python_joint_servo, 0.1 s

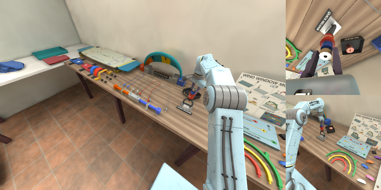R joints -29 48 -12 51 -21 98 24, 654 269 1016, -1 0 -100, 57 82 -1, 38. Torso joints 467. Base. Camera 6 234 1459, 58 44 -69, 60 -80 0
arm.servo_j([-0.506, 0.846, -0.203, 0.888, -0.368, 1.717, 0.423])
arm.gripper.move(0.038)
torso.move(0.467)
base.move(0.000, 0.000, 0.000)

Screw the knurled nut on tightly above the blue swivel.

arm.servo_j([-0.473, 0.812, -0.094, 0.947, -0.429, 1.662, 0.016])
